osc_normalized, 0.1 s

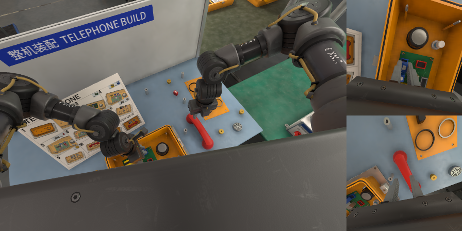R 400 -181 932, 0 1 -100, 9 -100 -1, 30. L 296 99 871, 9 -27 -96, -95 -32 0, 15. Base. Camera 112 -10 1559, 44 -8 -90, -17 -99 0

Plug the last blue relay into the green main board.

[0.000, 0.000, 0.000, 0.000, 0.000, 0.000, 0.46, 0.000, -0.003, -0.014, 0.007, -0.001, -0.016, 0.88, 0.000, 0.000, 0.000]
